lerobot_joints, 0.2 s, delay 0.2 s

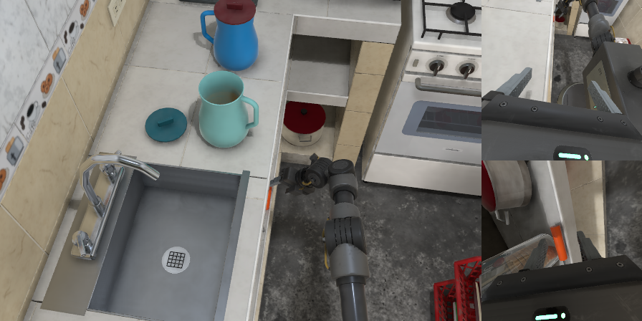R joints 141 70 112 42 58 27 58, 327 -908 49, 56 -15 -82, -82 1 -57, 58. L joints 115 36 -44 119 -65 41 -64, 323 61 433, -7 -81 -58, -99 13 -7, 110. Torso joints 294. Camera 299 -89 1482, 10 -53 -84, -99 -16 -2
{"right_j1.pos": 141.1, "right_j2.pos": 70.5, "right_j3.pos": 112.4, "right_j4.pos": 42.2, "right_j5.pos": 58.1, "right_j6.pos": 27.1, "right_j7.pos": 58.0, "right_grip.pos": 53, "left_j1.pos": 115.5, "left_j2.pos": 36.5, "left_j3.pos": -43.8, "left_j4.pos": 118.7, "left_j5.pos": -64.7, "left_j6.pos": 41.3, "left_j7.pos": -63.5, "left_grip.pos": 100, "t1.pos": 294.3}

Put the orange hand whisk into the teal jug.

{"right_j1.pos": 131.0, "right_j2.pos": 74.2, "right_j3.pos": 130.6, "right_j4.pos": 36.4, "right_j5.pos": 50.5, "right_j6.pos": 32.7, "right_j7.pos": 54.8, "right_grip.pos": 44, "left_j1.pos": 115.4, "left_j2.pos": 36.5, "left_j3.pos": -43.8, "left_j4.pos": 118.7, "left_j5.pos": -64.7, "left_j6.pos": 41.3, "left_j7.pos": -63.6, "left_grip.pos": 100, "t1.pos": 294.4}
